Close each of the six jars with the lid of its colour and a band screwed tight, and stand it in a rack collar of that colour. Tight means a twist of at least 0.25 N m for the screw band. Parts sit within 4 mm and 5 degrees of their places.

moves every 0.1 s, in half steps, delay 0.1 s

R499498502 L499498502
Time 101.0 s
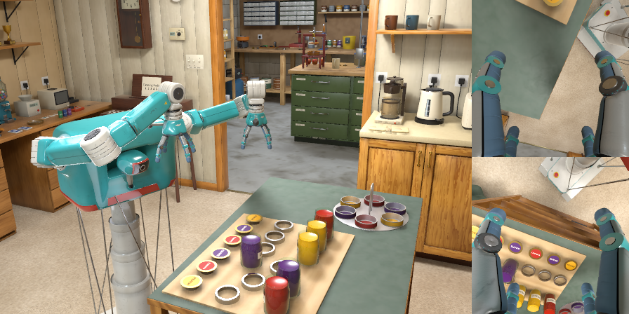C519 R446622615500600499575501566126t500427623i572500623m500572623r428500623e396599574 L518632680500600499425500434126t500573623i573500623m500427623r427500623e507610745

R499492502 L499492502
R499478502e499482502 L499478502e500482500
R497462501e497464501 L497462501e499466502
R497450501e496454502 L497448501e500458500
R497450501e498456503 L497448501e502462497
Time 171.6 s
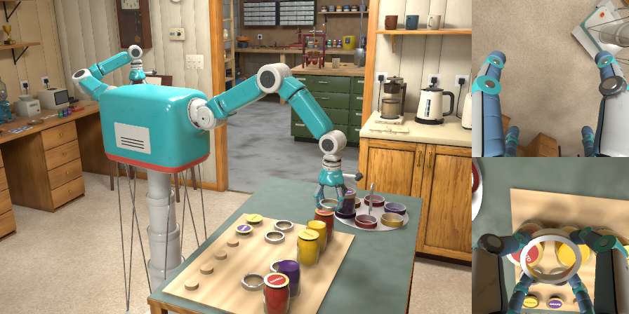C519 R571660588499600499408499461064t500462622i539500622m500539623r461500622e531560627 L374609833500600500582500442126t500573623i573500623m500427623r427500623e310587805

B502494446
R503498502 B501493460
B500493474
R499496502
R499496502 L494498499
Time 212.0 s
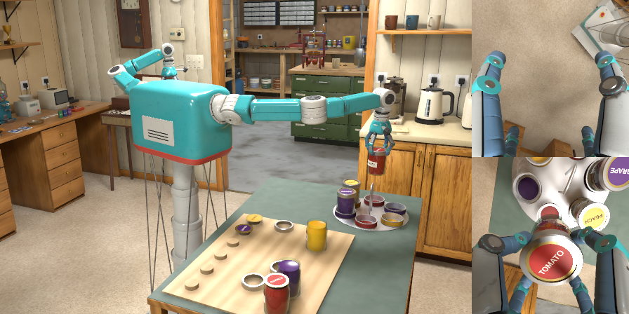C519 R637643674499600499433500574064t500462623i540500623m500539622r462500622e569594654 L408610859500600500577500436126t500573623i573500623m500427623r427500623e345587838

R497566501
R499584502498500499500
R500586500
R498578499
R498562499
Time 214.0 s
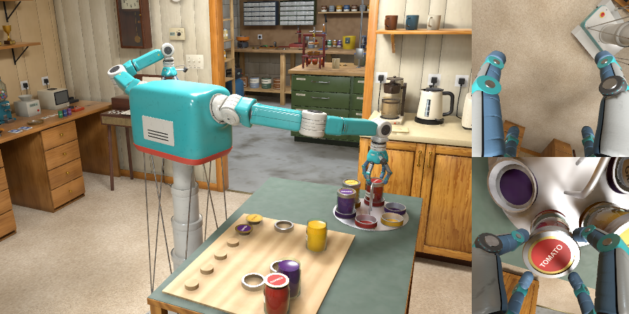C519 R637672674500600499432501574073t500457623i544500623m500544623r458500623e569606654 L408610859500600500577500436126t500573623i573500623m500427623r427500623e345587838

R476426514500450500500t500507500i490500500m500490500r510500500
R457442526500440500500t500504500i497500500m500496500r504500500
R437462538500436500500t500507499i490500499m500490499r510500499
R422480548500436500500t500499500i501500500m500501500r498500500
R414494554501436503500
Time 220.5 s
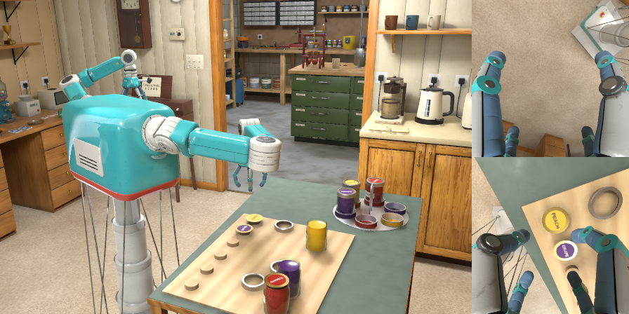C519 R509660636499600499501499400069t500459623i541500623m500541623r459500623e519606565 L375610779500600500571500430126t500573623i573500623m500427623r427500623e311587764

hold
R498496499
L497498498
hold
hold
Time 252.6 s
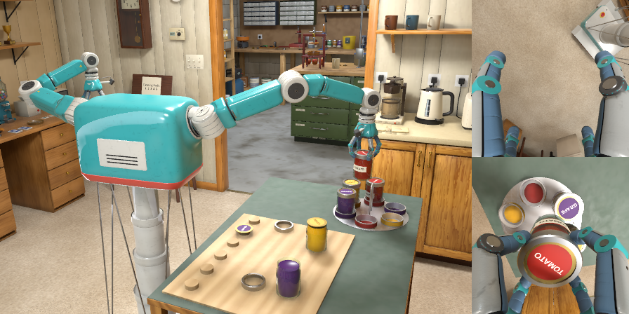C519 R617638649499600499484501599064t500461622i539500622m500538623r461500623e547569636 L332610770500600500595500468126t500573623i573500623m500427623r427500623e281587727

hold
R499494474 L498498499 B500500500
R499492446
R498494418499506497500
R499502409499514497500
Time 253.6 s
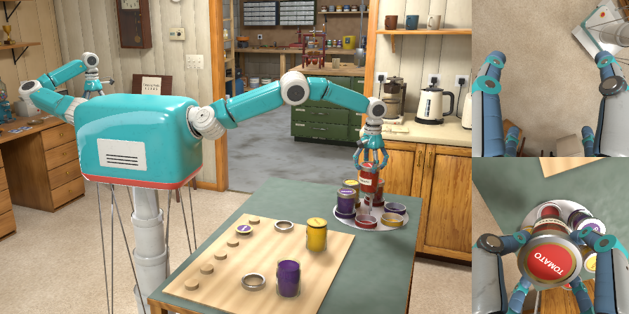C519 R617642628500600499496501600064t500461622i539500622m500538623r461500623e547568625 L332611769500600500595500468126t500573623i573500623m500427623r427500623e281587727

hold
hold
hold
hold
Re501502491
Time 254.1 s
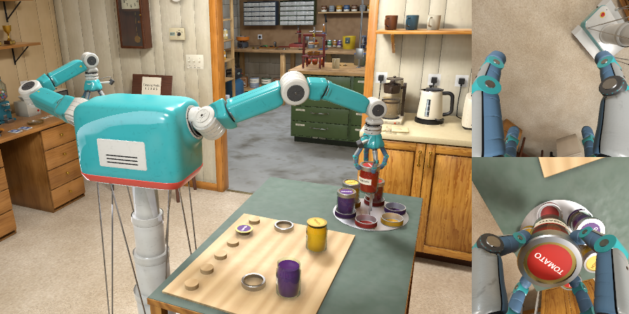C519 R617642629500600499496501600064t500461622i539500622m500538623r461500623e547568625 L332611769500600500595500468126t500573623i573500623m500427623r427500623e281587727

hold
R499494497e502506480
Re501506478
R500500500
R498520499e507522476
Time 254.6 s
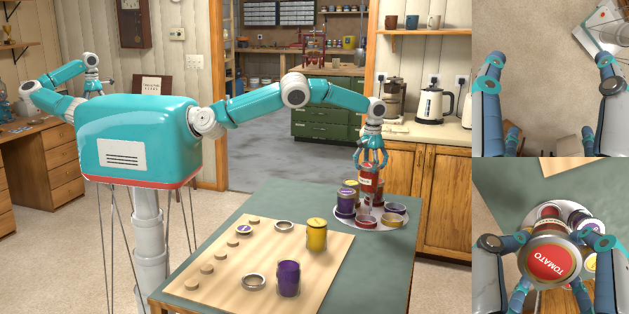C519 R617642629500600499496501600064t500461622i539500622m500538623r461500623e547570620 L332610769500600500595500468126t500573623i573500623m500427623r427500623e281587727

R499546497e511544460
R499570497499500502500e511574449
R501584498e511590456
R501588494498502499500
R501580503
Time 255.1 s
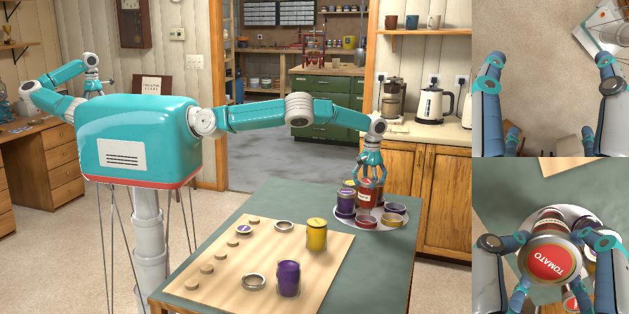C519 R617663628499600498496502600064t500461622i539500622m500538623r461500623e550588610 L332610769500600500595500468126t500573623i573500623m500427623r427500623e281587727

R500564500
R500552500
R500536500
R500520500
R497506501
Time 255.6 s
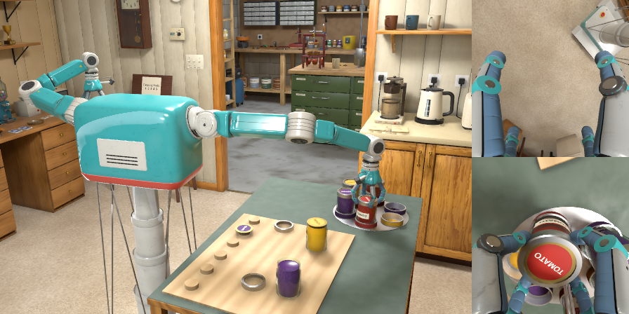C519 R617676628499600498496502600064t500461622i539500622m500538623r461500623e551599610 L332610769500600500595500468126t500573623i573500623m500427623r427500623e281587727

hold
R498498499
hold
Rt500521494i470500490m501470490r530500490
R501496498t500506499i491500499m500491499r509500499
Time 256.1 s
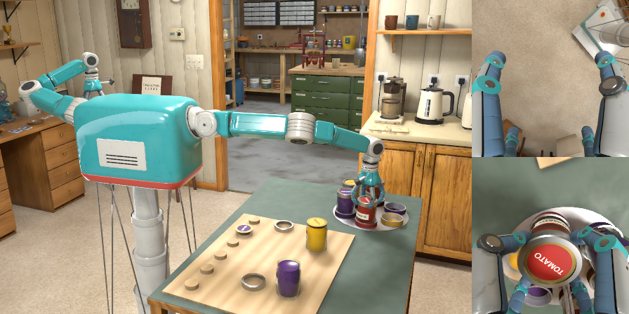C519 R617677629500600498496502600064t500461622i539500622m500538623r461500623e551599610 L332611769500600500595500468126t500573623i573500623m500427623r427500623e281587727

R501494498t500499500i501500500m500501500r499500500
R499492497t500498500i502500500m500502500r498500500
R499488497t500497500i503500500m500503500r497500500
R500470500503500499500t500496500i504500500m500504500r496500500
R500448500503496499500t500495500i505500500m500505500r495500500
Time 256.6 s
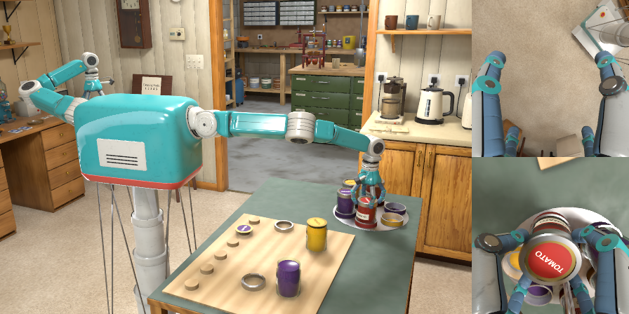C519 R617674628500600499496501600072t500457623i543500623m500542623r457500623e551597610 L332611769500600500595500468126t500573623i573500623m500427623r427500623e281587727

R496428500500480500500t500497500r496500500
R489420503500464500500t500501500i499500500m500499500r501500500
R482434511500458500500t500509500i488500499m500487499r512500499
R476458518499458502500t500504500i496500500m500496500r504500500e489410556
R473468519499460502500t500509499i487500498m500487498r513500498e487416566
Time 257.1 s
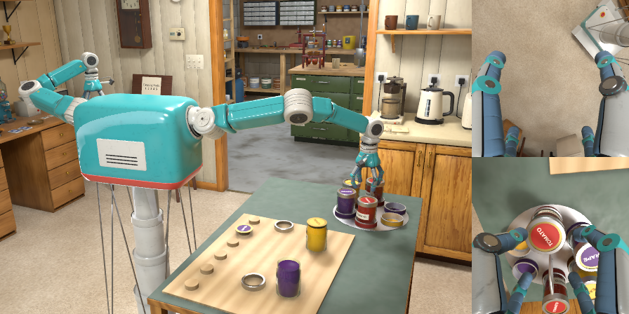C519 R614658630500600499470501595068t500458623i541500623m500540623r459500623e549581611 L332611769500600500595500468126t500573623i573500623m500427623r427500623e281587727

R463468525500454500500t500499500i502500500m500503500r498500500e479418557
R443462534503442499500i503500501
R423468539500432500500t500497501m500506501
R410478545500428500500r497500501
R404490551499428502500i501500500
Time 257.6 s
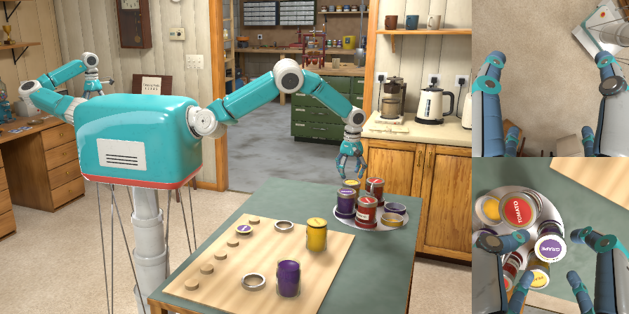C519 R597650640500600499422501562068t500459623i541500623m500541623r460500623e540554627 L332611769500600500595500468126t500573623i573500623m500427623r427500623e281587727

R404500555499428502500
R404506555499428502500
R402508554500430500500e474472501
R402508554500430500500e483484486
R404508555501428503500e493496475
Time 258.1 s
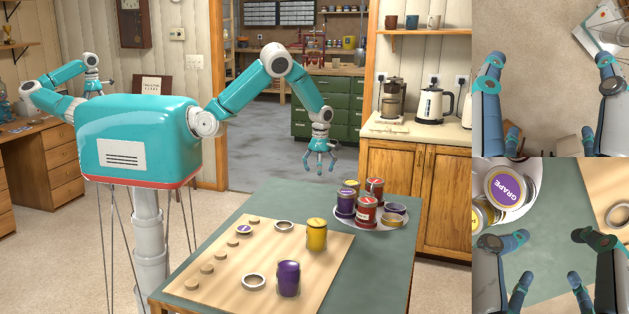C519 R573652654500600498400501507069t500459623i541500623m500541623r459500623e533545629 L332611770500600500595500468126t500573623i573500623m500427623r427500623e281587727

R405510554501428503500e503506474
R405510554502430501500e512516475
R405508554500430500500e518522485
R405508554500428500500
R407510553500430500500
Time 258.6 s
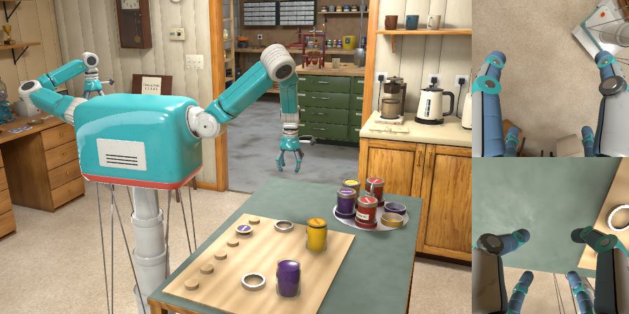C519 R547655669500600498418499442069t500459623i541500623m500541623r459500623e534547623 L332611769500600500595500468126t500573623i573500623m500427623r427500623e281587727

R411510551500434500500
R414508550501436503500e527530538
R417506549501436503500
R420506547502438501500e499504573
R432506537502446501500e501510558
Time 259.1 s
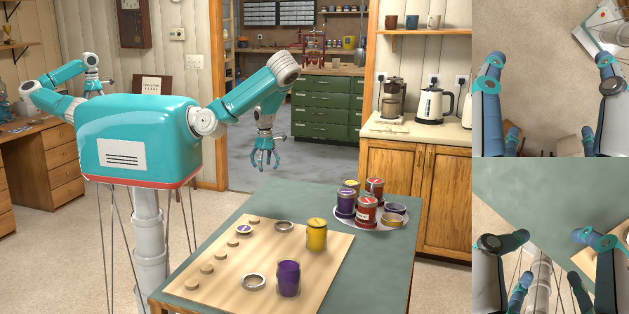C519 R524659682500600498467498406069t500459623i541500623m500541623r459500623e539553633 L332610769500600500595500468126t500573623i573500623m500427623r427500623e281587727

R453502526502458501500e505516535
R477498512502476501500e504512514
hold
hold
hold
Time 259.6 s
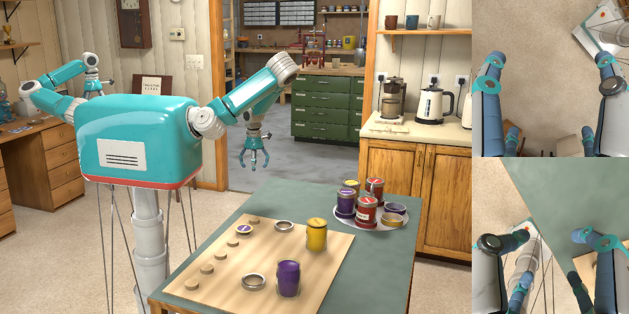C519 R515660687500600498493499400069t500459623i541500623m500541623r459500623e539555642 L332611769500600500595500468126t500573623i573500623m500427623r427500623e281587727

hold
hold
R503496499
hold
hold
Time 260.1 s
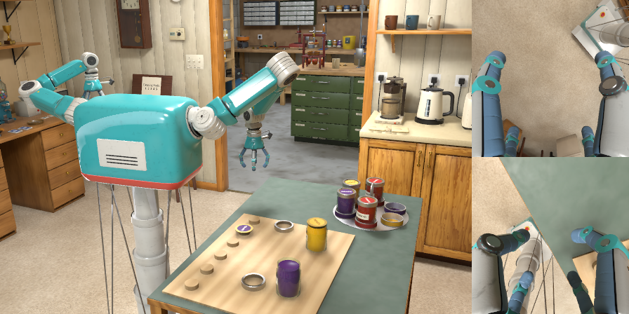C519 R515660687500600499492499400069t500459623i541500623m500541623r459500623e539555642 L332611769500600500595500468126t500573623i573500623m500427623r427500623e281587727

hold
B499500498
B491500489
B478501473
R497496489 L499494490 B465501458
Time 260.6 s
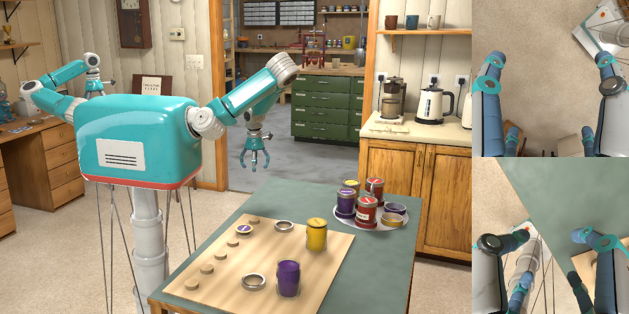C519 R515660683500600498490498401069t500459623i541500623m500541623r459500623e539555639 L334611770500600500594500465126t500573623i573500623m500427623r427500623e281587727

B456500447
R499496495 B450499436
R502498501 L502498504 B448499428
L503498502 B452499427
B460497433
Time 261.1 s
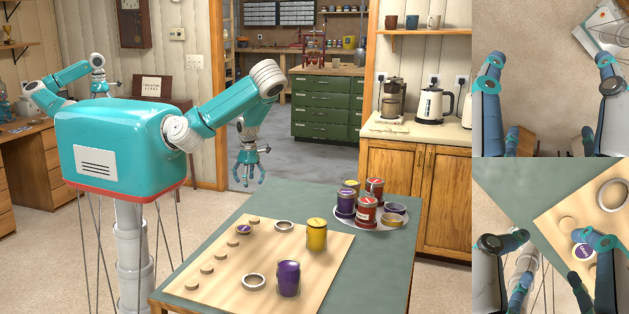C519 R507660640500600499472499404069t500459623i541500623m500541623r459500623e524555596 L345610758500600500586500449126t500573623i573500623m500427623r427500623e285587727

B472496445
B485496456
L502498504 B495497468
B499497474
B500497475
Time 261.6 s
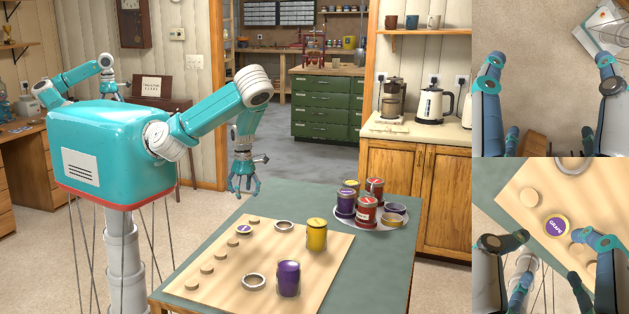C519 R503660618499600499461499408069t500459623i541500623m500541623r459500623e512555568 L356610755500600500579500439126t500573623i573500623m500427623r427500623e293587731

B500496484
R500498500 L498496496
hold
hold
hold
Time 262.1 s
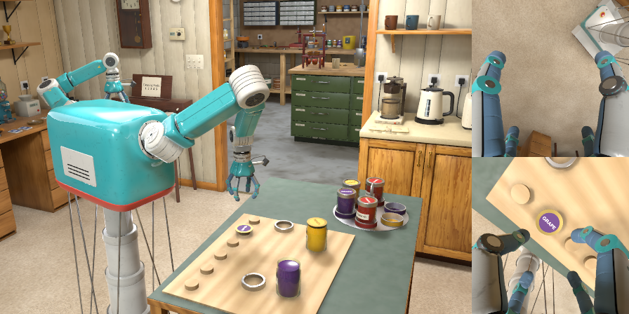C519 R502660614500600499457499410069t500459623i541500623m500541623r459500623e508555563 L360611756500600500577500436126t500573623i573500623m500427623r427500623e297587735

hold
hold
hold
B500500500
R501498498
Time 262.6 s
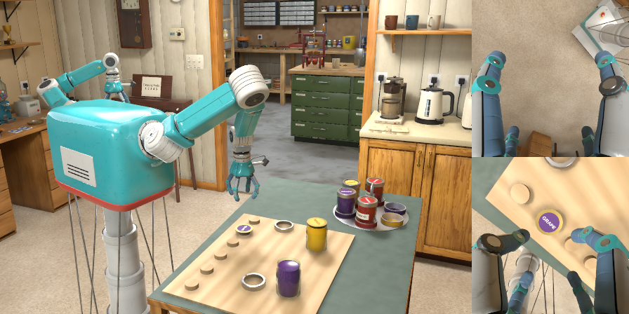C519 R502660614500600499457499410069t500459623i541500623m500541623r459500623e508555563 L360611756500600500577500436126t500573623i573500623m500427623r427500623e297587735

R506496494501502498500
R516492488500504496500
R523490481500508496500 L500498500
R529490473501510494500e495508460
R533490466500512493500e493512452
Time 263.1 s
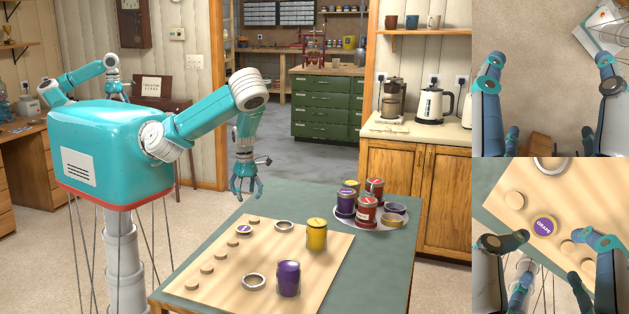C519 R507659610503600499453501412069t500459623i541500623m500541623r459500623e508557556 L360611756500600500577500436126t500573623i573500623m500427623r427500623e297587735

R533494463500512493500e494522446
R530498464501514494500e495534440
R526504467503514495500e498542439
R518512469501512498500e502554444
R509520475502510501500e505564452
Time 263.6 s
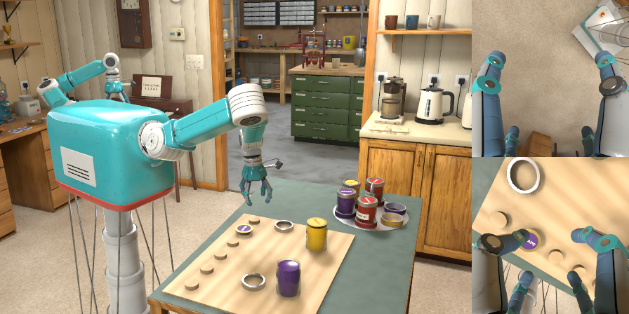C519 R515660601507600500442504418069t500459623i541500623m500541623r459500623e507567540 L360611756500600500577500436126t500573623i573500623m500427623r427500623e297587735

R501528487501506503500e509572459
R491532499502502504500e512580475
R484536512501498505500e518584485
R478536518499494506500e522584499
R474534529500490504500e524578511
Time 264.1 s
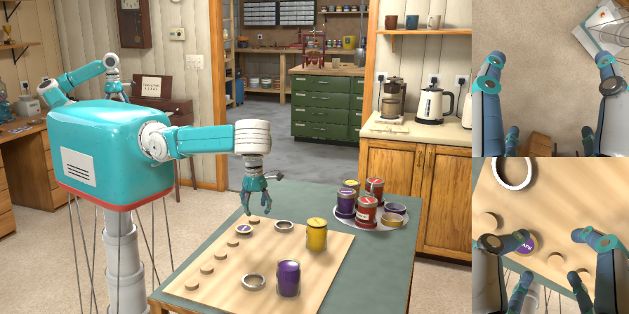C519 R513668601503600501441503419069t500459623i541500623m500541623r459500623e510584534 L360611756500600500577500436126t500573623i573500623m500427623r427500623e297587735

R470530536500488504500e524574523
R469526538500486504500e522566531
R470520536499486502500e521554533
R473514531499486502500e517542535
R477510528500488500500e514532531
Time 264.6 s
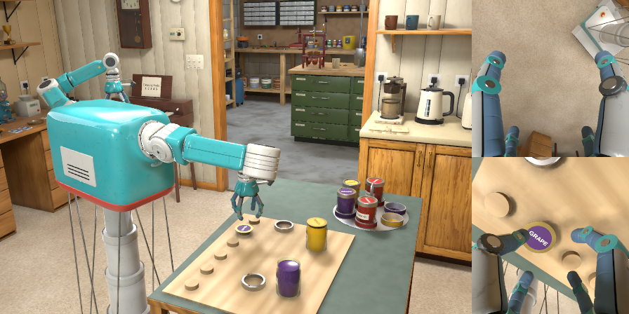C519 R505676611500600501451500413069t500459623i541500623m500541623r459500623e516603541 L360611756500600500577500436126t500573623i573500623m500427623r427500623e297587735

R483506522498490499500e512526528
R488502514498494499500e507520520
R493500508500496500500e504508509
hold
hold
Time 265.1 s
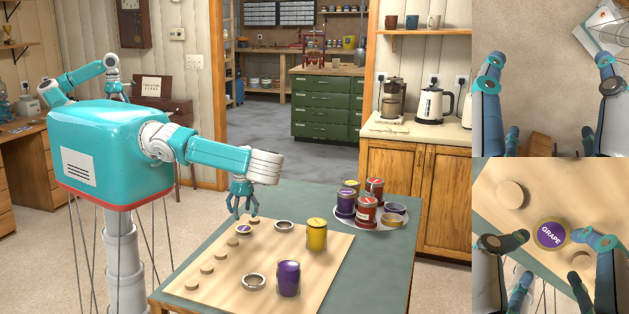C519 R501678615500600500457500410069t500459623i541500623m500541623r459500623e518609547 L360611756500600500577500436126t500573623i573500623m500427623r427500623e297587735

R504518498
R508540498
R505550499
R503548499t500504500i496500500m500496500r504500500
R500538500t500505500i495500500m500495500r505500500
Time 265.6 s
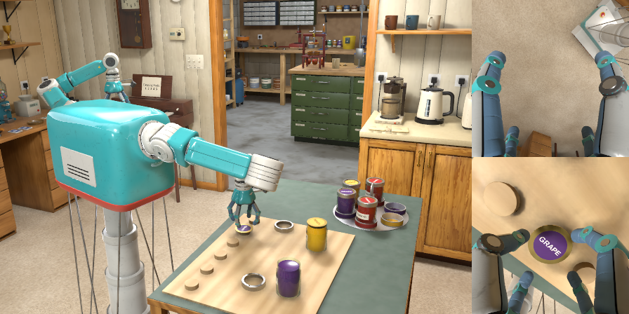C519 R503688615500600500458500409068t500459623i541500623m500541623r459500623e518615547 L360611756500600500577500436126t500573623i573500623m500427623r427500623e297587735

R498526499t500505500i495500500r505500500
R500512500t500505500i495500500m500495500r505500500
R500504500t500505500i495500500m500495500r505500500
Rt500503499i496500499m500496499r504500499
Rt500506498i491500498m500490498r510500498
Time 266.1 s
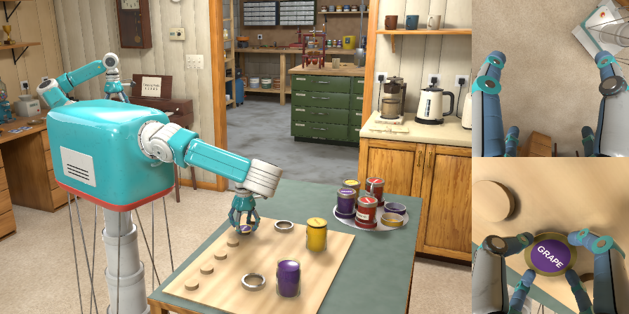C519 R503692615500600500458500409059t500465624i536500623m500537623r463500623e517618547 L360611756500600500577500436126t500573623i573500623m500427623r427500623e297587735

hold
hold
Rt500505499i491500498m500490498r509500498
Rt500504499i491500498m500491498r509500498
R501502498
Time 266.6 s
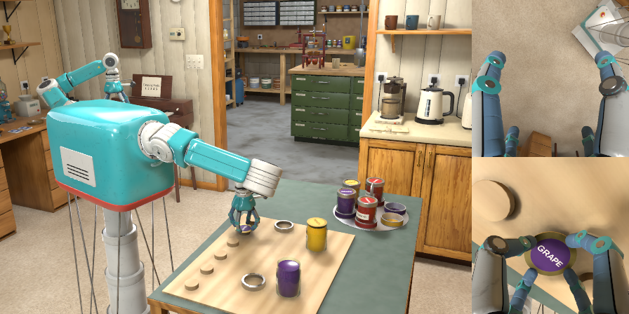C519 R503692615500600500458500409051t500469622i533500622m500533622r467500622e517618547 L360611756500600500577500436126t500573623i573500623m500427623r427500623e297587735

R501500498
hold
hold
R503480490
R506458481498500499500
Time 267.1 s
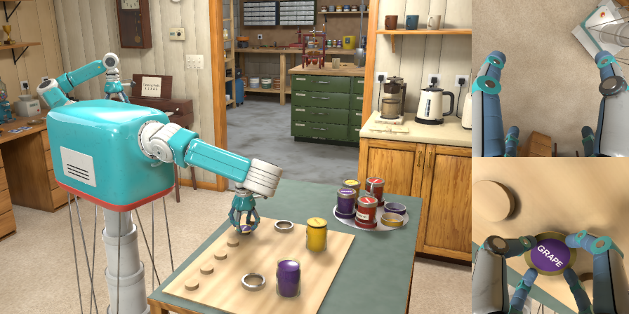C519 R503692615500600500458500409051t500469622i533500622m500533622r467500623e517618547 L360611756500600500577500436126t500573623i573500623m500427623r427500623e297587735

R516444461498492499500
R523442439500484500500
R529446422500476500500
R531452414500472500500
R533456410500470500500
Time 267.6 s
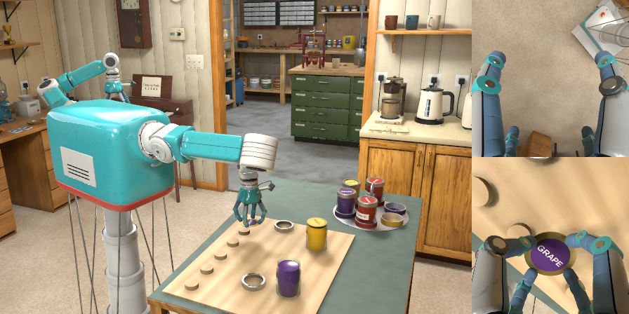C519 R509678600500600499470499405051t500469622i533500622m500533622r467500623e514595538 L360611756500600500577500436126t500573623i573500623m500427623r427500623e297587735

R531460409500468500500
R532466408500468500500
R533468406500468500500e445398512
R532468403500468500500
R530468404500468500500
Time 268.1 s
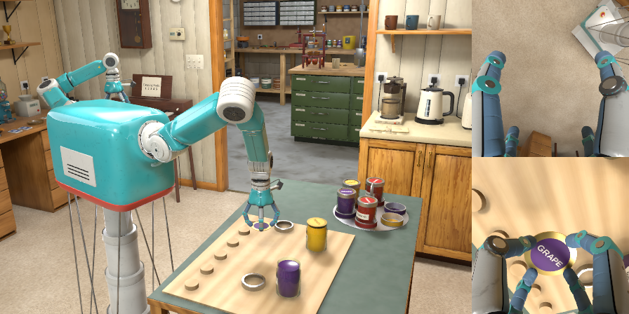C519 R517669575500600499498499400051t500469622i533500622m500533622r467500623e500559537 L360611756500600500577500436126t500573623i573500623m500427623r427500623e297587735

R528470403498468499500
R528472403498468499500
R526472402500468500500
R523472403500466500500
R522472402499466502500
